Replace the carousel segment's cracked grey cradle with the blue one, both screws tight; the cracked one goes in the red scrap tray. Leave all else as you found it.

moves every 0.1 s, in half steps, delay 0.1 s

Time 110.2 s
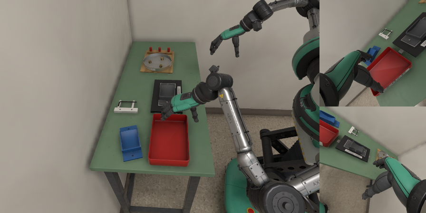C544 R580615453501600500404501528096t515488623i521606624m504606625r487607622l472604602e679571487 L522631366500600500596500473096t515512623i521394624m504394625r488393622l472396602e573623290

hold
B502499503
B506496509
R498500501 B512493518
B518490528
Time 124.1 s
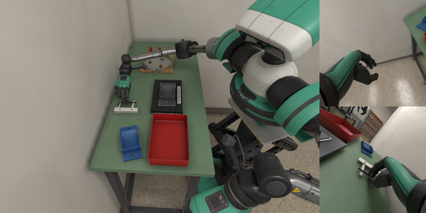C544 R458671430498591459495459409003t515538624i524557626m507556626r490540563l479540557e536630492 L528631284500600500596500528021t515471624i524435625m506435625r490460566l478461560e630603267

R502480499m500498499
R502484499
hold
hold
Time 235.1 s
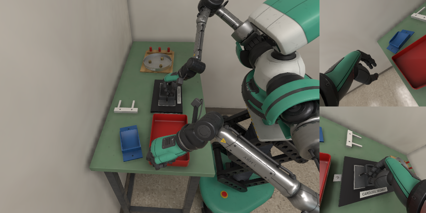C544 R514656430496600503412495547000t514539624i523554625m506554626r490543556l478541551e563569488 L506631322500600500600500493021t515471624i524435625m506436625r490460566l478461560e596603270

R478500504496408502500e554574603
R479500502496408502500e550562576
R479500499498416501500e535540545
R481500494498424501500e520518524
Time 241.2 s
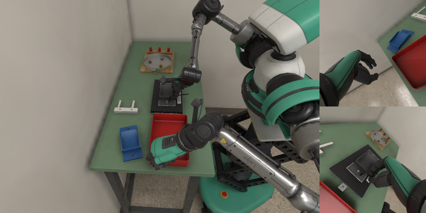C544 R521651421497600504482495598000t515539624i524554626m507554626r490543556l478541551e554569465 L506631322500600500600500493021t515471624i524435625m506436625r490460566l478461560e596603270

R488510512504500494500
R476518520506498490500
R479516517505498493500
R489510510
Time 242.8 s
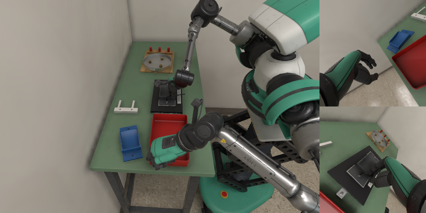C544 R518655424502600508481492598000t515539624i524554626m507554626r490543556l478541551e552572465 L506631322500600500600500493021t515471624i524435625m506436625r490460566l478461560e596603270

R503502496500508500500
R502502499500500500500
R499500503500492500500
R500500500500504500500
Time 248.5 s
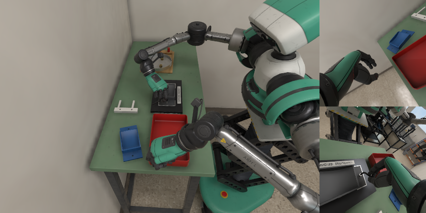C544 R505656418507600495573491432000t516539624i524554626m507553625r490543556l478541551e550603483 L506631322500600500600500493021t515471624i524435625m506436625r490460566l478461560e596603270

R517502489503426501500e479488428
R512502497503446501500
R506500499503472501500
R503500501
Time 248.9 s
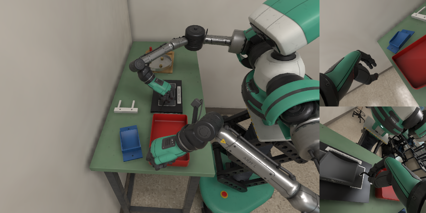C544 R509656415509600499596491474000t516539624i524554626m507553625r490543556l478541551e545602468 L506631321500600500600500493021t515471624i524435625m506436625r490460566l478461560e596604270

hold
Rt501516494m498492496
hold
R503500501
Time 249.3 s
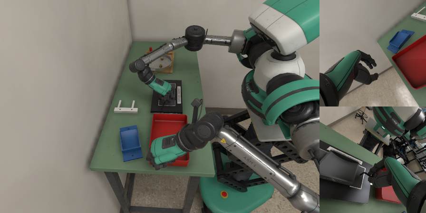C544 R509656416509600500597492475000t516539624i524554626m507553625r490543556l478541551e544602467 L506631322500600500600500493021t515471624i524435625m506436625r490460566l478461560e596603270

R503498501
R503494501
R501492502
R500490500
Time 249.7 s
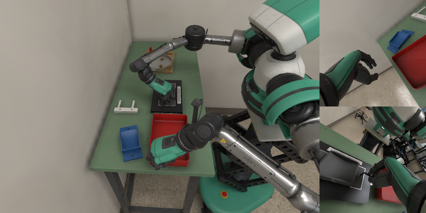C544 R509655416508600500597492475000t515539624i524554626m506553625r490543556l478541551e545602468 L506631322500600500600500493021t515471624i524435625m506436625r490460566l478461560e596604270

R500488500500502500500
R496488502500520500500
R491488504500546500500
R485492510500578500500e521494570
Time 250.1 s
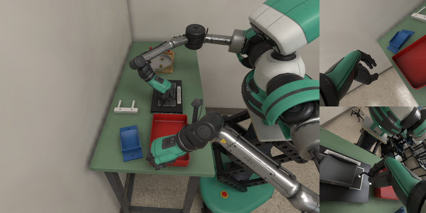C544 R508653416508600500593492465000t515539624i524554626m506553625r490543556l478541551e545601469 L506631321500600500600500493021t515471624i524435625m506436625r490460566l478461560e596603270

R483492515500602500500e536490598
R485492520500614500500e554490616
R492492524497616499500e569488620
R497494526497618499500e582482614
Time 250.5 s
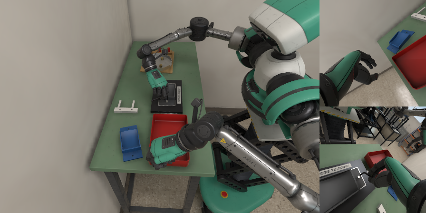C544 R505652419506600496544494410000t515539624i524554626m506553625r490543556l478541551e552600488 L505631322500600500600500493021t515471624i524435625m506436625r490460566l478461560e596603270

R501492526498614501500e584472595
R508494521498600501500e576462570
R511496517498586501500
R511498514498578501500
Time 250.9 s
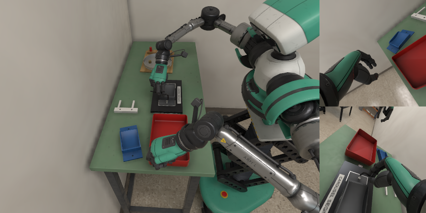C544 R505651424501600493467493406000t515539624i524554626m506553625r490543556l478541551e569594507 L506631322500600500600500493021t515471624i524435625m506436625r490460566l478461560e596603270

R514500511500574500500
R516500510500568500500
R517500507500566500500e516496510
R519500506499572498500t501516494i498492497m500493497e501534511
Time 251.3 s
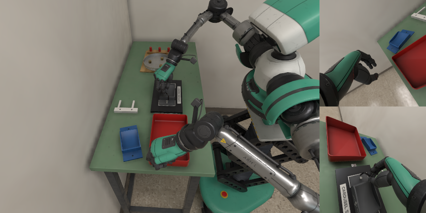C544 R508651427496600494424493435000t515539624i524554626m506553625r490543556l478541551e577585512 L506631322500600500600500493021t515471624i524435625m506436625r490460566l478461560e596603270

R520500508500584500500e485542501 Le502500499
R521500507500594500500e465516477
R526500499500604500500
R531498490502612499500
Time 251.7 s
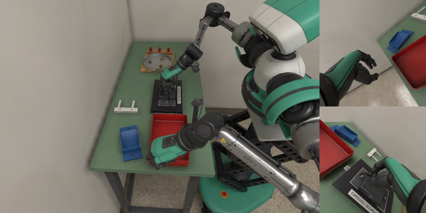C544 R513651428493600496400493493000t515539624i524554626m506554626r490543556l478541551e575591512 L506631322500600500600500493021t515471624i524435625m506436625r490460566l478461560e596603270

R530500483503618496500e402468385
R530500479503618496500e411460367
R527500474503616496500e436438355 Le500502500
R524502473505612496500e463424351
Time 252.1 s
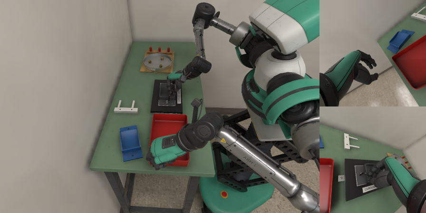C544 R519651424493600502430494571000t515539624i524554626m507554626r490543556l478541551e557585490 L506631322500600500600500493021t515471624i524435625m506436625r490460566l478461560e596603270

R515496477505590496500e487434382
R509496482503560496500e498458419
R506498490501530497500e501480462
Rm499491496e501492484
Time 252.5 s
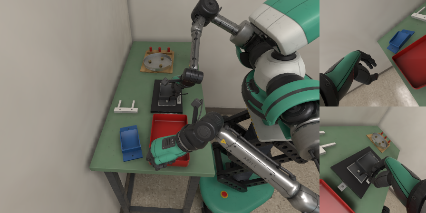C544 R521651420496600507480492598000t515539624i524554626m507554626r490543556l478541551e552572466 L506631321500600500600500493021t515471624i524435625m506436625r490460566l478461560e596603270

hold
R500500500500500500500
hold
hold
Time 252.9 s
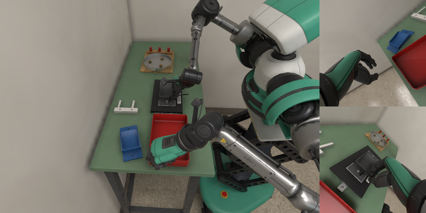C544 R522651420496600507481492598000t515539624i524554626m506553626r490543556l478541551e553571465 L506631322500600500600500493021t515471624i524435625m506436625r490460566l478461560e596603270

R500498500
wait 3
R488510512501500493500
R476518523503500488500
R476516520502500490500
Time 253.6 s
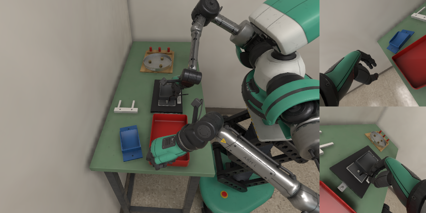C544 R521652421498600508481492598000t515539624i524554626m506553626r490543556l478541551e552572465 L506631321500600500600500493021t515471624i524435625m506436625r490460566l478461560e596603270

R488508512
R497502504502498499500
R500500500
R500500500500500500500
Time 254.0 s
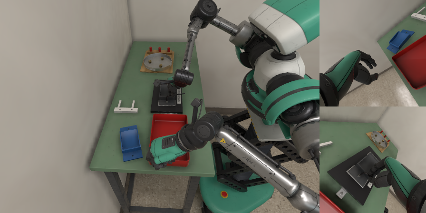C544 R518654424503600509480492598000t515539624i524554626m506553626r490543556l478541551e551574466 L505631322500600500600500493021t515471624i524435625m506436625r490460566l478461560e596603270

hold
hold
hold
hold
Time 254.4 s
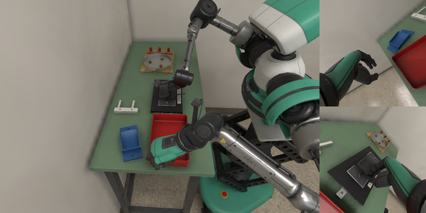C544 R518654424503600509480492598000t515539624i524554626m506553626r490543556l478541551e551574466 L506631322500600500600500493021t515471624i524435625m506436625r490460566l478461560e596603270

hold
R503500501
R503502501
R503502501
R501502502
R502502499500506500500
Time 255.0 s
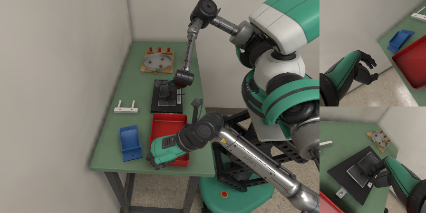C544 R518655424503600509480492598000t515539624i524554626m506554626r490543556l478541551e551574466 L506631322500600500600500493021t515471624i524435625m506436625r490460566l478461560e596603270

R501502497500510500500
R502502499500500500500
R501502502500492500500
R500500500500504500500
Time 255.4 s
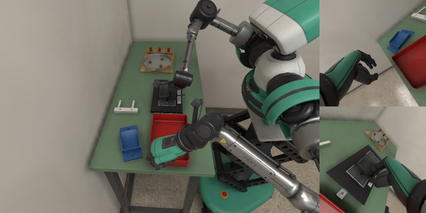C544 R518655424503600509483492598000t515539624i524554626m506554626r490543556l478541551e551574466 L506631322500600500600500493021t515471624i524435625m506436625r490460566l478461560e596603270

R500500496500516500500
R502502499500502500500
R500502504500482500500t501515495m499491495
R499500503500494500500
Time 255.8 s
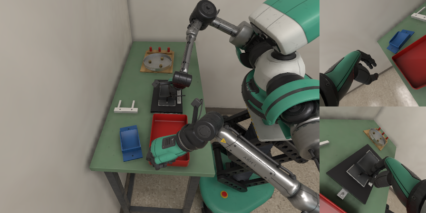C544 R518656424503600509485492599000t515539624i524554626m506554626r490543556l478541551e550575465 L506631322500600500600500493021t515471624i524435625m506436625r490460566l478461560e596603270

R501500497500514500500
R499500498500508500500
R498500501499488498500
R498500505500476500500e508486507
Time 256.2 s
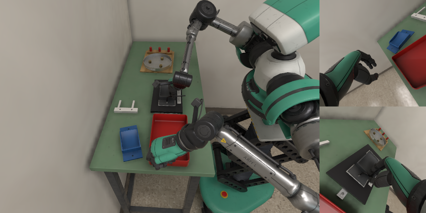C544 R518656424503600509485492599000t515539625i524554626m506553626r490543556l478541551e550575465 L506631322500600500600500493021t515471624i524435625m506436625r490460566l478461560e596603270

R499500507500474500500
R500500504500484500500
hold
R500500500
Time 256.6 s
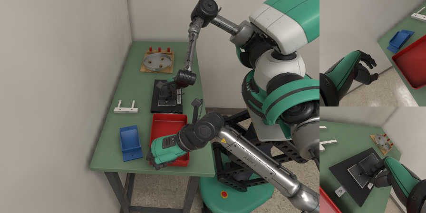C544 R518656425502600509470492595000t515538625i523554626m506553626r490543556l478541551e552573467 L506631322500600500600500493021t515471624i524435625m506436625r490460566l478461560e596603270

hold
hold
R498500505500480500500
R496500511501458502500
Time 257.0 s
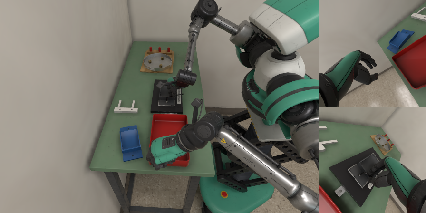C544 R518656425502600509470492595000t515538625i523554626m506553626r490543556l478541551e552573467 L506631322500600500600500493021t515471624i524435625m506436625r490460566l478461560e596603270

R494500516499436503500
R489500519497418504500e537480571
R486500518497408504500e547484584
R483498515497408504500e553496592
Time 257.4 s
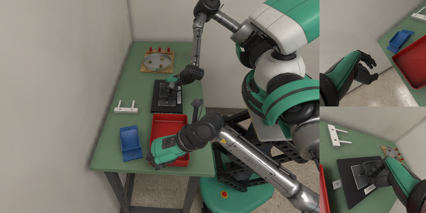C544 R516656428497600508432492572000t514538625i523554625m506553626r490543556l478541551e557570478 L506631322500600500600500493021t515471624i524435625m506436625r490460566l478461560e596603270

R480498510496408502500e556520602
R478498506496408502500e558558614
R478498504496408502500e559576609
R478500504496408502500e555572582
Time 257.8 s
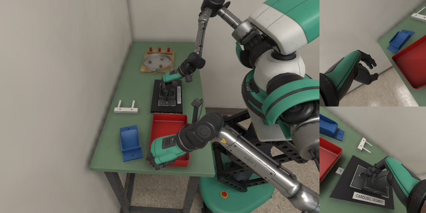C544 R512656430493600502401493512000t515538625i523554626m506553626r490543556l478541551e569575499 L506631322500600500600500493021t515471624i524435625m506436625r490460566l478461560e596603270

R479500499496416500500e542542551
R482500495496426500500e525514524
R483498493496434500500
R483498493496438500500e494518501
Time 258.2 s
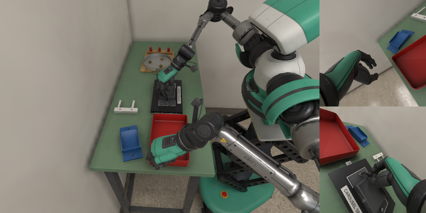C544 R508656429494600496413493451000t515538625i523554626m506553625r490543556l478541551e577584511 L506631322500600500600500493021t515471624i524435625m506436625r490460566l478461560e596603270

R484498490498440501500e487544506
R487500491498438501500e479568502
R489500487500428500500e467572492
R489498483498418501500e453554472
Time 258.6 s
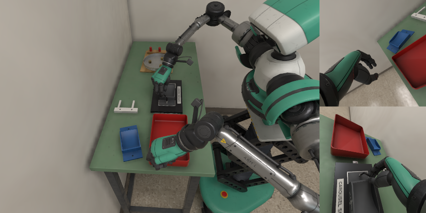C544 R505656427498600493443493418000t515538625i523554625m506553625r490543556l478541551e574592511 L506632322500600500600500493021t515471624i524435625m506436625r490460566l478461560e596603270

R494500478498410501500
R497496475498408501500
R503500474498406501500e432522424
R506500475501406502500e433512412
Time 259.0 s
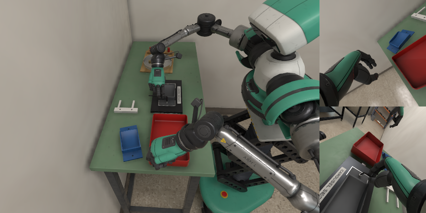C544 R503656423503600492504492400000t515538625i523554626m506553625r490543556l478541551e563602503 L506631322500600500600500493021t515471624i524435625m506436625r490460566l478461560e596603270

R508500476501406502500e441506406
R512502479501408502500e446504402
R515500481503408501500e457500403
R520500486503410501500e466490407
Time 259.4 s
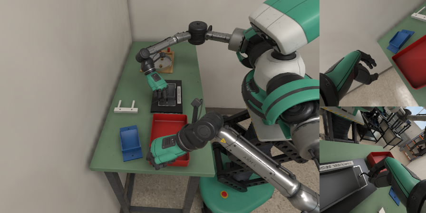C544 R505656418507600494567491426000t515538625i523554625m506553625r490543556l478541551e550604483 L506631322500600500600500493021t515471624i524435625m506436625r490460566l478461560e596603270

R517500489503426501500e478490426
R511500495504446503500e490492452
R506500499503470501500e497496475
R503500501503490501500
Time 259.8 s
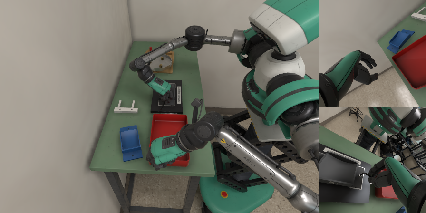C544 R509656415509600499596491472000t515538625i523553625m506553626r490543556l478541551e545603468 L506631321500600500600500493021t515471624i524435625m506436625r490460566l478461560e596603270

hold
hold
R501498502
hold
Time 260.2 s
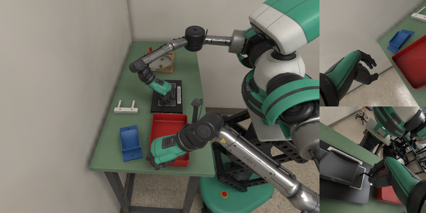C544 R509656416509600500597491476000t515538625i523554625m506553625r490543556l478541551e545603467 L506631322500600500600500493021t515471624i524435625m506436625r490460566l478461560e596603270

R500494500
R500492500
R500490500
R500488500500504500500t501516494m500493496
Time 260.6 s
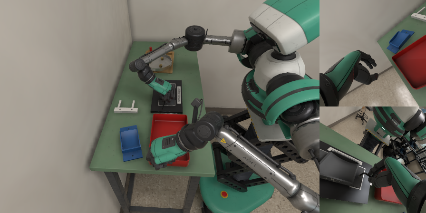C544 R509655416509600500597492476000t515538625i523554625m506553625r490543556l478541551e545602467 L506631322500600500600500493021t515471624i524435625m506436625r490460566l478461560e596603270

R496488502500522500500
R491490504500546500500
R485492510500576500500e521496570
R483492515499602498500e538490602
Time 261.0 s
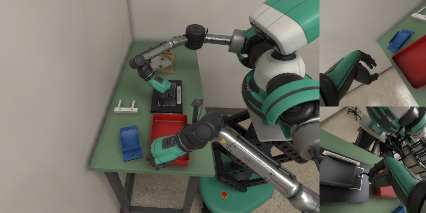C544 R508653416508600499591492460000t515539624i523554625m506554626r490543556l478541551e546602471 L506631321500600500600500493021t515471624i524435625m506436625r490460566l478461560e596603270

R486492522497614499500e554490621
R490492525498618501500e571490623
R497492526498618501500e582482614
R503492525498614501500e586468596
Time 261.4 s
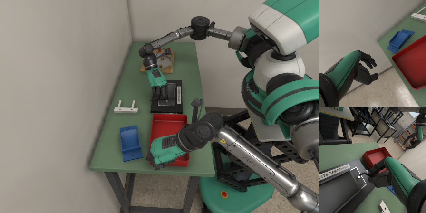C544 R504652420505600494535493406000t515539624i523554625m506554626r490543556l478541551e556600494 L505631322500600500600500493021t515471624i524435625m506436625r490460566l478461560e596603270

R508494521497600499500e577466572
R511496517498586501500e564462549
R511502514498578501500e549462532
R514500511498574501500e539456517
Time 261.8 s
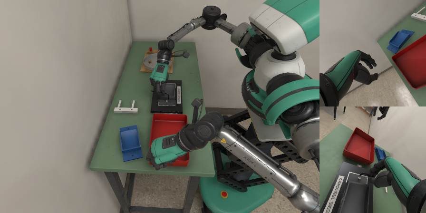C544 R505651425499600493461493408000t515539624i523554625m506554626r490543556l478541551e572592510 L506631322500600500600500493021t515471624i524435625m506436625r490460566l478461560e596603270

R518500509499568498500e528470511
R517500507499566498500e514504511
R517500507502572499500e502520508
R519498506500582500500e486510494
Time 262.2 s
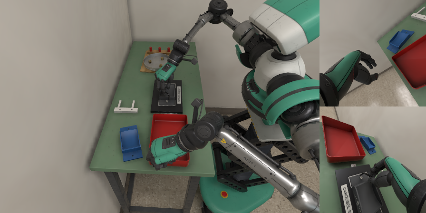C544 R509651427496600493421492439000t515539624i523554625m506554626r490543556l478541551e578588513 L506631322500600500600500493021t515471624i524435625m506436625r490460566l478461560e596603270

R524500504500590500500
R526498499500600500500
R530500492502610499500e414474415
R531500485504616498500e402472385
